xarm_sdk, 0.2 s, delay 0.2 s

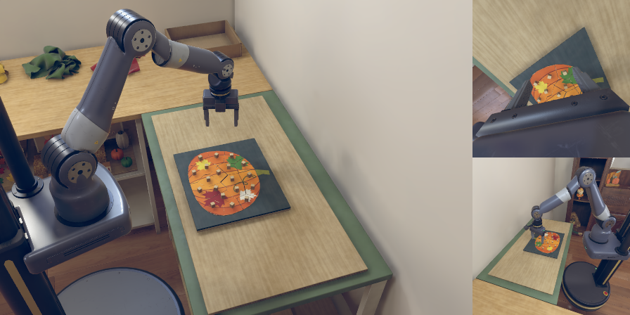R 568 93 951, 2 3 -100, 84 -54 0, 84. Base. Camera -31 -985 1915, 38 63 -67, 85 -52 0
arm.set_servo_cartesian([568.0, 93.2, 951.2, 179.8, -1.9, 57.6])
arm.set_gripper_position(650)
base.move(0.0, 0.0, 0.0)

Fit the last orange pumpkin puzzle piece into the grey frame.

arm.set_servo_cartesian([577.0, 119.2, 953.3, 180.0, -0.2, 57.6])
arm.set_gripper_position(773)
base.move(0.0, 0.1, 0.0)
